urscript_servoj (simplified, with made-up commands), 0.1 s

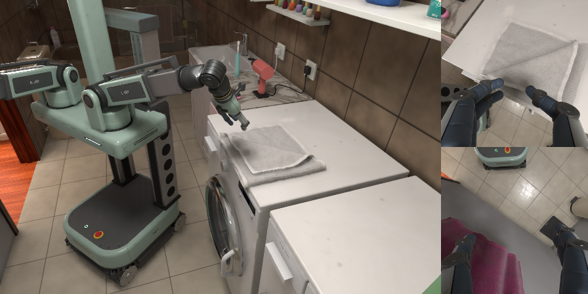R joints -22 103 261 0 -103 -67, 664 85 927, 0 0 -100, 0 100 0, 126, tips 0 -75 146, 12 74 147, -12 74 147. L joints 90 110 108 -31 -104 154, -70 683 993, -50 7 -86, 27 96 -8, 36, tips 0 27 146, 12 -26 146, -12 -26 146. Torso joints 511. Camera 695 1103 1497, -69 -44 -57, -54 84 1
right: servoj([-0.3923, 1.7935, 0.261, -0.0007, -1.7939, -1.1781])
right: rq_move(0)
right: set_thumb([0.000, -0.075, 0.146])
right: set_index([0.012, 0.074, 0.147])
right: set_middle([-0.012, 0.074, 0.147])
left: servoj([1.5637, 1.9251, 0.108, -0.5462, -1.8097, 2.6869])
left: rq_move(183)
left: set_thumb([0.000, 0.027, 0.146])
left: set_index([0.012, -0.026, 0.146])
left: set_middle([-0.012, -0.026, 0.146])
set_torso([0.511])

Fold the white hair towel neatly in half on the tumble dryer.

left: servoj([1.5567, 1.9359, 0.086, -0.5103, -1.7250, 2.5333])
left: rq_move(182)
left: set_thumb([0.000, 0.027, 0.145])
left: set_index([0.012, -0.025, 0.146])
left: set_middle([-0.012, -0.025, 0.146])
